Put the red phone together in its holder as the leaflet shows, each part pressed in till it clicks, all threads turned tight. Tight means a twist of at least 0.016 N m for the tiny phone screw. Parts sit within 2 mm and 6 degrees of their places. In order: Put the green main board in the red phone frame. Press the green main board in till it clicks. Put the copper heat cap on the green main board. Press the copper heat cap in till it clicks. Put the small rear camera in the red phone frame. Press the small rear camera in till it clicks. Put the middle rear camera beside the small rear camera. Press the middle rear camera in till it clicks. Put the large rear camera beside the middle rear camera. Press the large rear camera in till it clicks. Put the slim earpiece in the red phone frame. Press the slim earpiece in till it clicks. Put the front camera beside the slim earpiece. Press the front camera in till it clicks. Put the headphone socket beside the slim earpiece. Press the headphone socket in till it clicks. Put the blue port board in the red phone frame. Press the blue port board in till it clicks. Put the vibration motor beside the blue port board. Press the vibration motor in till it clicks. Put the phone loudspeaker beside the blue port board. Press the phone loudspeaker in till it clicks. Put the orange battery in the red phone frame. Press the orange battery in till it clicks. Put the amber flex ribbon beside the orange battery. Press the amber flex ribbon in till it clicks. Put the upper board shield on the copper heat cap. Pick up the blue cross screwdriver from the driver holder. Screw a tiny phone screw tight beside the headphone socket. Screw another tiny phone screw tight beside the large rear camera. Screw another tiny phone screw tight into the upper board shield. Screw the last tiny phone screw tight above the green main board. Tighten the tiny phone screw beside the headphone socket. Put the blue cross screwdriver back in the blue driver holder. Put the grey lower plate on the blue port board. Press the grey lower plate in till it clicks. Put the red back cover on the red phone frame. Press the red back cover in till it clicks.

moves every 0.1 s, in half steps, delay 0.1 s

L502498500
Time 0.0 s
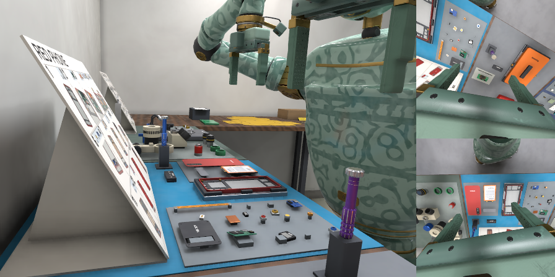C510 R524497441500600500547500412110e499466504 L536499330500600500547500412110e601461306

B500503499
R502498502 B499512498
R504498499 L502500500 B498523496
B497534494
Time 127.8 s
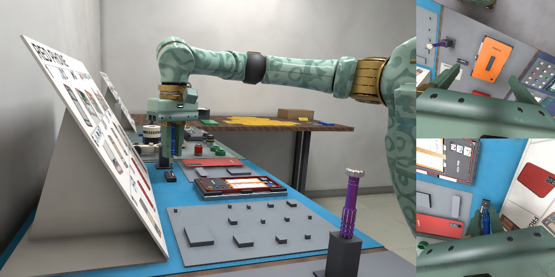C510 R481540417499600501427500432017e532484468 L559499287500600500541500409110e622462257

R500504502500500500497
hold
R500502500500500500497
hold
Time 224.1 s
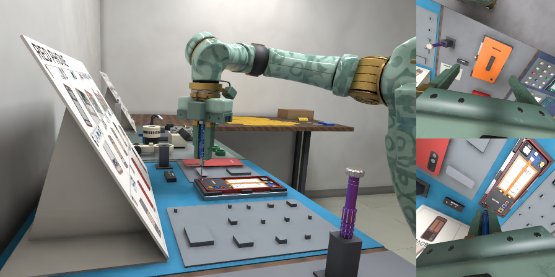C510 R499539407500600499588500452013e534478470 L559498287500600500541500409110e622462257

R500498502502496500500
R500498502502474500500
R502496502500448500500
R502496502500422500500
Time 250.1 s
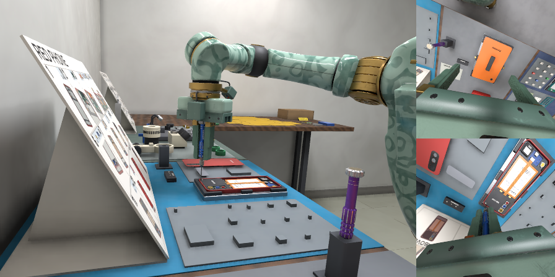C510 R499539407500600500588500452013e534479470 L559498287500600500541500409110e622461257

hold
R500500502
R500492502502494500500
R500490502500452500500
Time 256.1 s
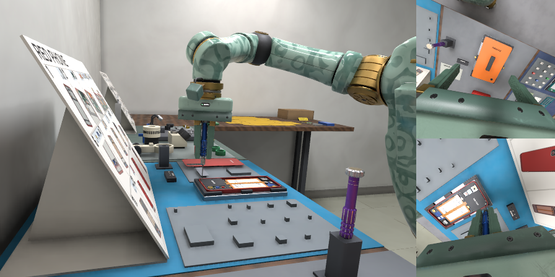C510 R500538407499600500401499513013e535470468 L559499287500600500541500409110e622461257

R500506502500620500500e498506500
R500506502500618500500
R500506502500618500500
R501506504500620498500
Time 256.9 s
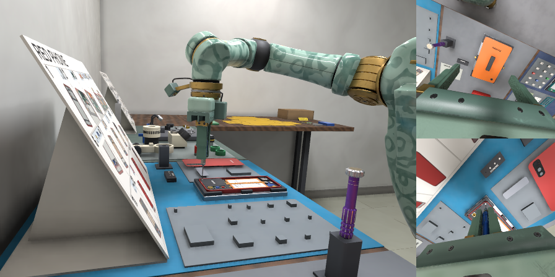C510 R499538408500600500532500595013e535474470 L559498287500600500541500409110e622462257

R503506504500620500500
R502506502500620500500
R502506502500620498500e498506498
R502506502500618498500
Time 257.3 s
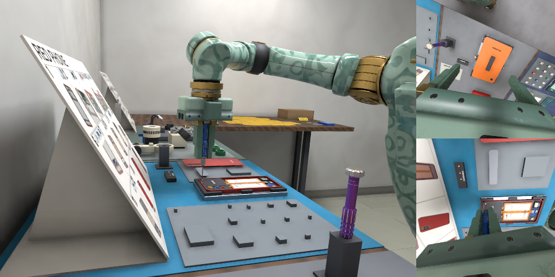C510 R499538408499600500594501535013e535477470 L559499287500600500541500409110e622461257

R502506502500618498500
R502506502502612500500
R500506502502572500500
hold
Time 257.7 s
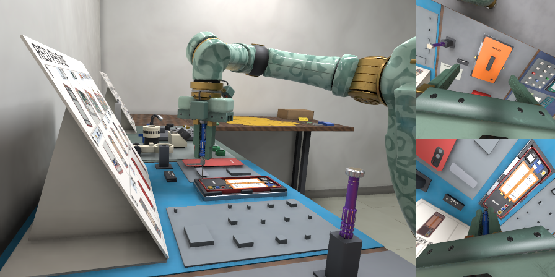C510 R500538408499600500590501456013e534478471 L559498287500600500541500409110e622461257

R500506502
hold
R500506502500502500510
R500506502500502500506
hold
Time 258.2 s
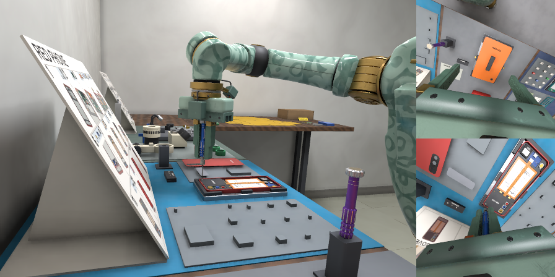C510 R500538408500600500587500451023e534479471 L559498287500600500541500409110e622461257

hold
R502506502500492500500
R502506500500450500500
R500506500502406500500
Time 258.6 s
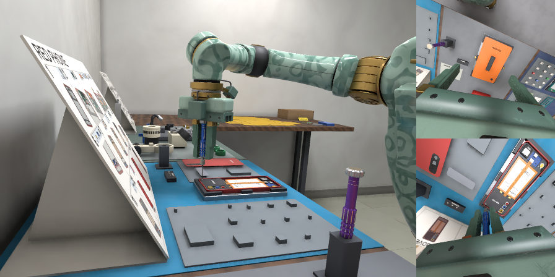C510 R500538408499600500588500453019e534479471 L559499287500600500541500409110e622461257

R500506500502386500500
R502506500500380498500e502484498
R502506500500380498500
R500506500500380500500
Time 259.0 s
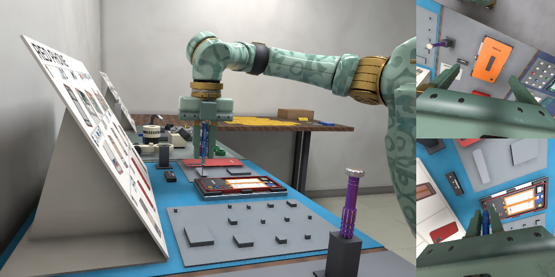C510 R500538408500600500596500528019e534477470 L559498287500600500541500409110e622462257

R500506502500380500500
R502506502500380500500
R500506502500382500500
R500506502500382500500
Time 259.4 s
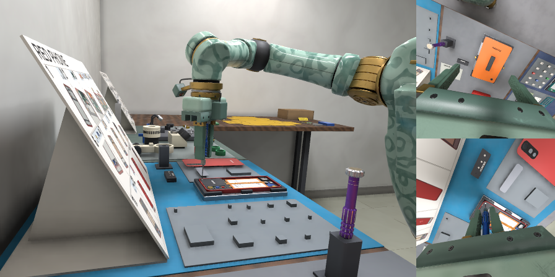C510 R500538408500600500539500592019e535475470 L559498287500600500541500409110e622462257

R502506502500380500500e502488498
R502506500500380500500
R500506500500380500500
R500506502500380500500
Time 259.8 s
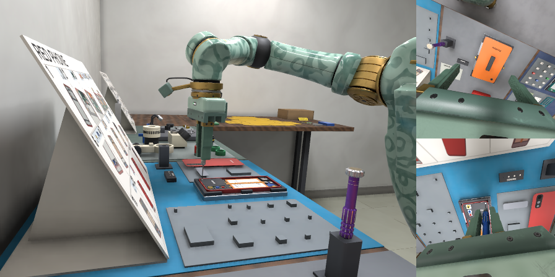C510 R500538407500600500454500589019e535472469 L559498287500600500541500409110e622462257

R500506502500380500500
R502506502500380500500
R502506502500380500500e499488494
R500506502500380500500
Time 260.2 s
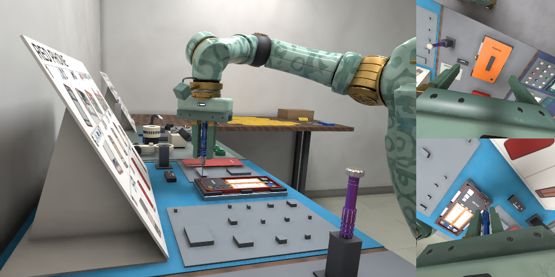C510 R500538407500600500402500520019e535471469 L559498287500600500541500409110e622462257

R500506502500380500500
R502506502502382500500
R502506502502382500500
R500506500500380500500
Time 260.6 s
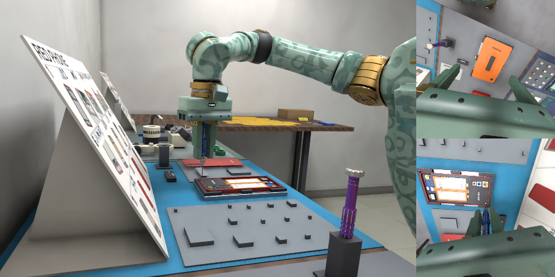C510 R500538408500600500422500437019e536469468 L559498287500600500541500409110e622462257

R500506500500380498500
R500506502500388498500
R502506502500430500500
R502506502500474500500
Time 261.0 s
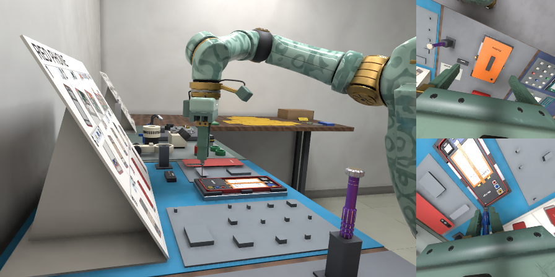C510 R499538407500600499497499400019e536468468 L559498287500600500541500409110e622462257

hold
hold
R502506502502500500481
Re499496496
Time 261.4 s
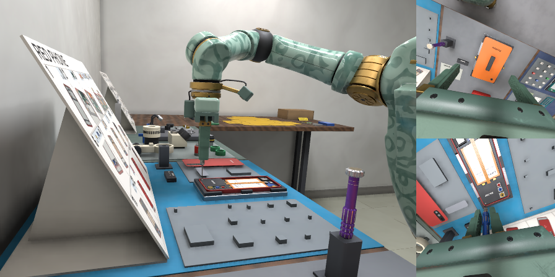C510 R500538408500600499509499400019e536468468 L559498287500600500541500409110e622461257

hold
hold
R500506502500508498500
R500506502500550498500
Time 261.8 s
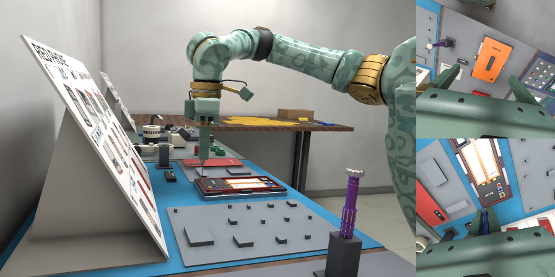C510 R500538408499600500509500400013e536467468 L559498287500600500541500409110e622461257

R500506502500594500500
R500506502500614500500
R500506502500618500500e496506501
R500506502500620500500
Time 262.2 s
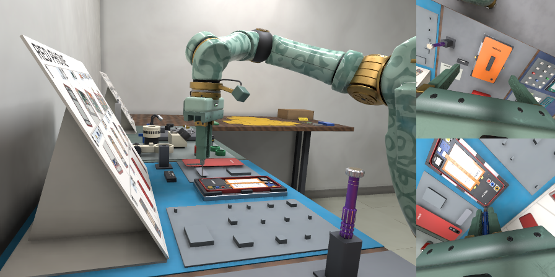C510 R500538408500600500454500411013e536469468 L559498287500600500541500409110e622461257

R500506502502620500500
R500506502502620500500
R500506502500620500500
R500506502500620500500e498508502
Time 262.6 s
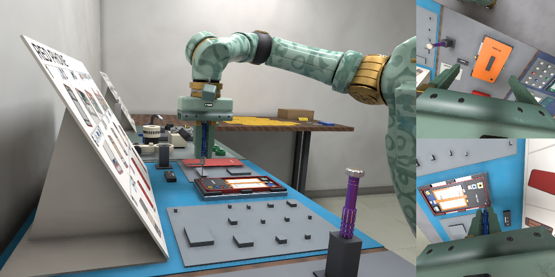C510 R499538408500600500402500480013e535470468 L559499287500600500541500409110e622461257

R500506502500620500500
R500506502502620500500
R500506502500620500500
R500506502500620500500
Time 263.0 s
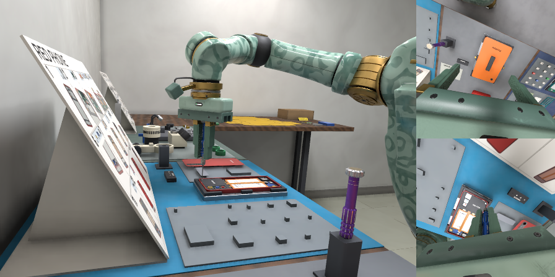C510 R499538408500600500422500563013e535472469 L559499287500600500541500409110e622461257

R500506502502618500500e498508500
R500506502502620500500
R500506502500620500500
R500506502500620500500e498508500
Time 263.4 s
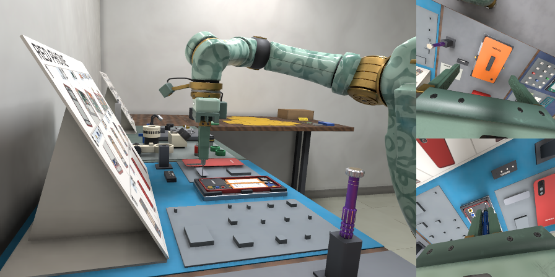C510 R499538408500600500500500600013e535474469 L559499286500600500541500409110e622461257

R500506502502620500500
R500506502502620500500
R500506502500620500500
R500506502500618500500
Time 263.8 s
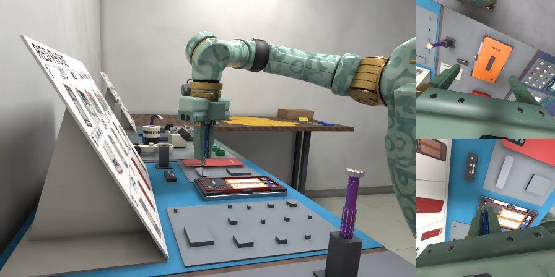C510 R499538408500600500577500564013e534476470 L559499286500600500541500409110e622462257

R500506502500618500500e498510500
R500506502500620500500
R498506502500612500500
R498506502500570500500
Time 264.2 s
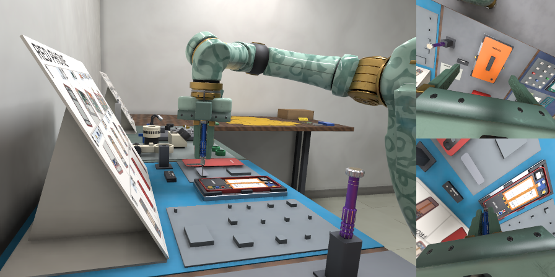C510 R499538408499600500598500481013e534478470 L559498287500600500541500409110e622462257

R498506502500528500500
hold
hold
R500500502
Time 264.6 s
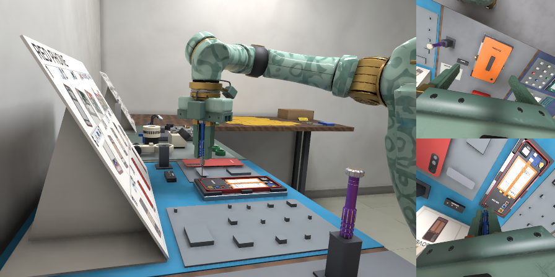C510 R499538408500600500587500451013e534479471 L559498287500600500541500409110e622462257

R500496502502492500500
R500494502502450500500
R500496500500406502500
R502498500498386500500e502486498
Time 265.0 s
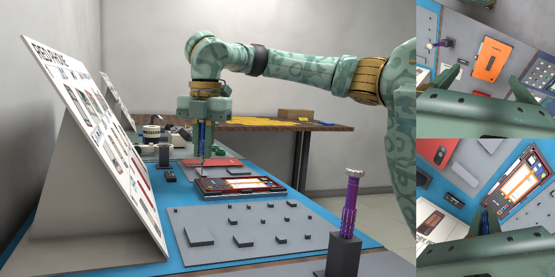C510 R499538408500600500597500475013e534478470 L558498287500600500541500409110e622462257

R502498500500384500500
R500498500500382500500
R502498500500382500500
R502498502498382500500
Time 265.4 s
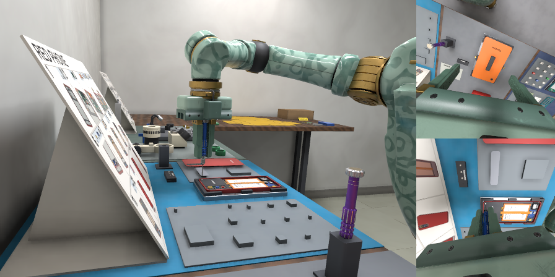C510 R499538408500600500581500558013e534476470 L559498287500600500541500409110e622462257

R502498502498382500500e504486501
R500498500500382500500
R500498500500382502500
R502500500500382500500
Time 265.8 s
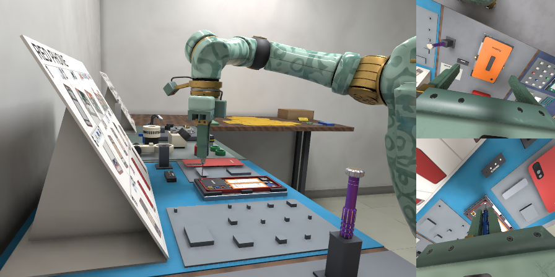C510 R499538408500600500507500600013e535473469 L559498287500600500541500409110e622461257

R502500500500382500500
R500498500500382500500
R500498500498382500500e502486498
R502498502498382500500
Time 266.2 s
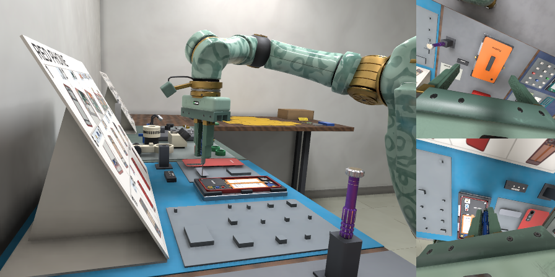C510 R499538408500600500427500568013e535472469 L559499287500600500541500409110e622461257

R502498502500382500500
R502498500500382500500
R500500500500382500500
R500500500500382500500
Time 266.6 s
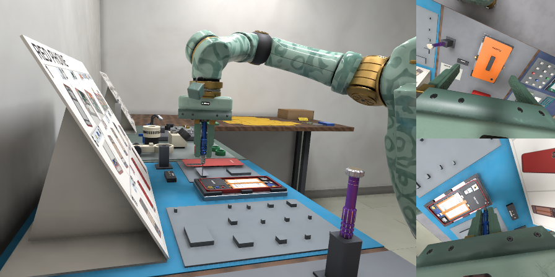C510 R499538408500600500401500487013e535470469 L559498287500600500541500409110e622461257

R502498500500382500500
R502498502500382500500e504488497
R502498502500382500500
R500498500500382500500
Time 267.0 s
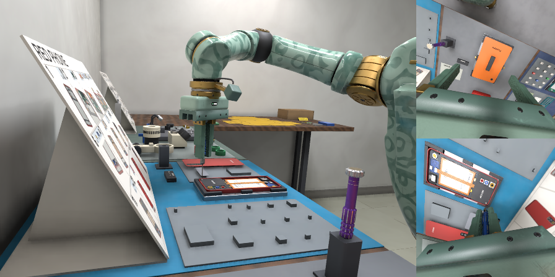C510 R500538408500600500447500415013e536468468 L559499287500600500541500409110e622462257

R500498500500390500500
R502498500500430500500
R502498500500474500500
hold
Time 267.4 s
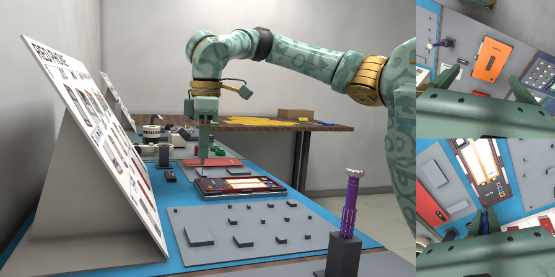C510 R500538408500600500508500400013e536467468 L558498287500600500541500409110e622462257

hold
R502500502
R502502502
hold
R500502500
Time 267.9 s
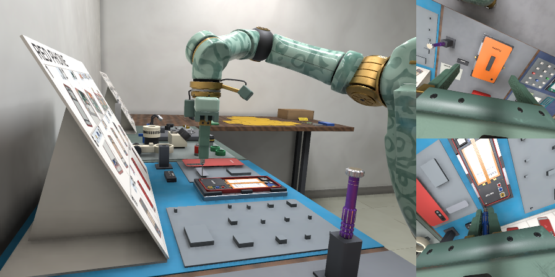C510 R500538408500600500508500400013e536467468 L559499287500600500541500409110e622462257

R500502500
R502504500
hold
hold
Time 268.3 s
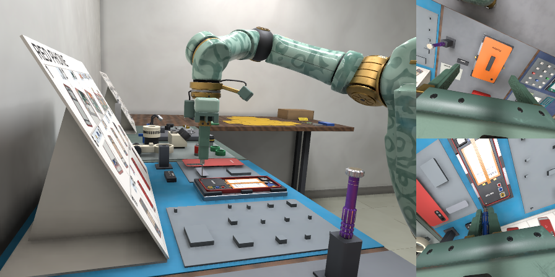C510 R500538408500600500508500400013e536468468 L559498287500600500541500409110e622462257

R502502500
R502500500500504500500
R502500500500522500500
R502500500500540498500
R500500500500532498500
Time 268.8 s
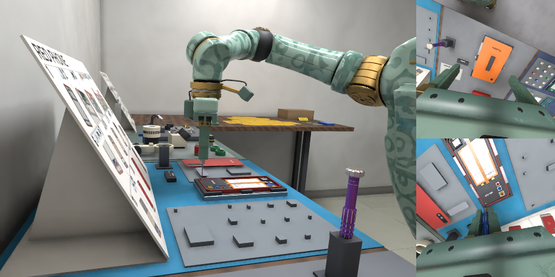C510 R500538408500600500497500400013e536468468 L559499287500600500541500409110e622462257

R500502500500508500500
R502502500498478502500
R502504500498458500500
R500504500500468500500
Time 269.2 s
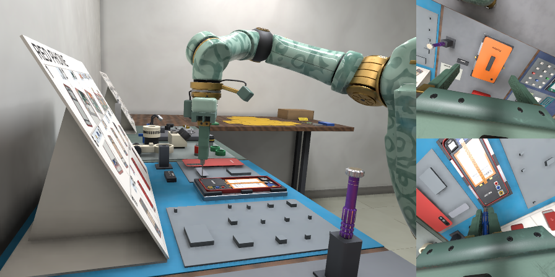C510 R500538408499600500498500400013e536468468 L559498287500600500541500409110e622462257

hold
hold
hold
R500502502498542500500e500500500
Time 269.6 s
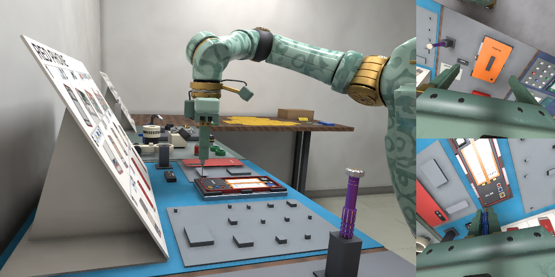C510 R500538408500600500508500400013e536468468 L559499287500600500541500409110e622462257

R500500502500584500500
R500500500500604500500
R500500498500610500500
R500500500500612500500
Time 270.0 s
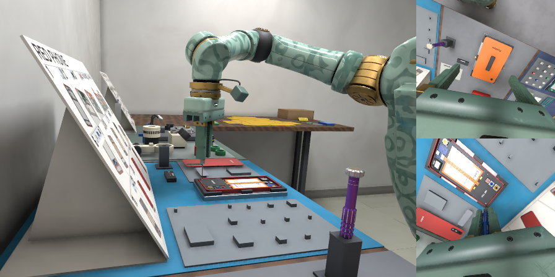C510 R500538408500600500449500414013e536468468 L559499287500600500541500409110e622462257

R502500500500604500500
R502500502500564502500e501500504
R502500502500516502500
R500500502500458500500
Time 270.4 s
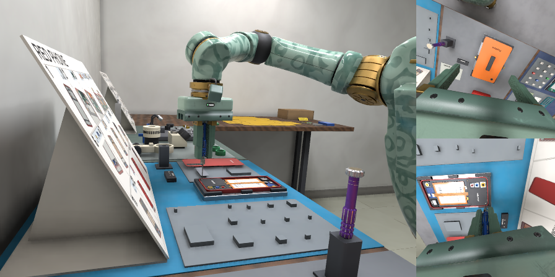C510 R500538408500600500410500457013e535469468 L559498287500600500541500409110e622461257

R500500500500412498500
R500502500500392500500
R502502500500388500500
R502502500500392500500
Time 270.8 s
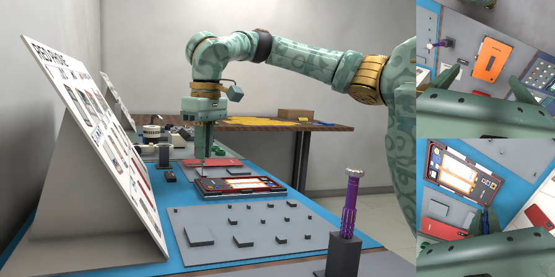C510 R500538408500600500453500412013e535469468 L559498287500600500541500409110e622461257

R500504500500402500500e501492496
R500504500500438500500
hold
hold
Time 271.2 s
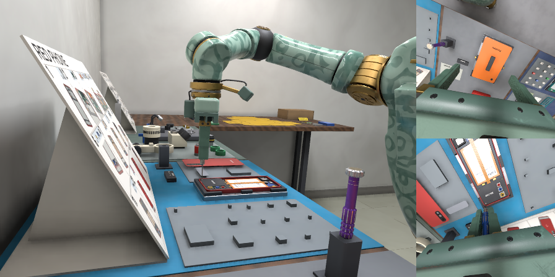C510 R500538408500600501508501400013e536467467 L559499287500600500541500409110e622461257

R502504500498500500500
hold
hold
R500502500500516498500
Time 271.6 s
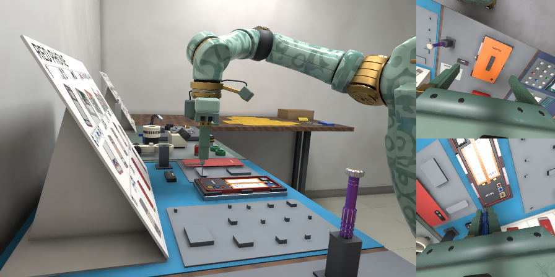C510 R500538408499600500508500400013e536467468 L559498287500600500541500409110e622461257

R500500500500534498500
R500500500498552500500
R500500500498568500500
R500500500500582500500
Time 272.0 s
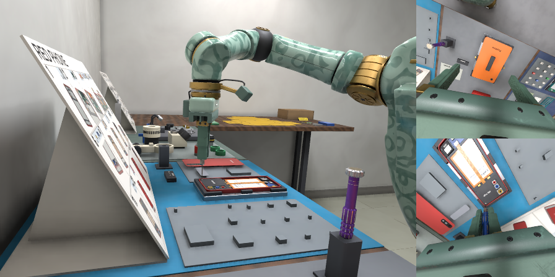C510 R499538408500600500479500402013e536468468 L559499287500600500541500409110e622461257

R500500500500592500500
R500500500500602502500
R500500502500610500500e498504502
R500502502500612500500
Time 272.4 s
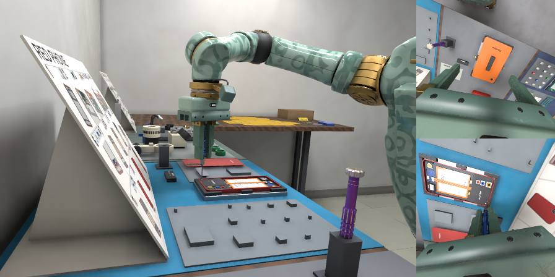C510 R499538408500600500420500440013e535469468 L559498287500600500541500409110e622461257

R500502502500612500500
R500504502500610500500
R500506502502610500500e498506500
R500508502502610500500
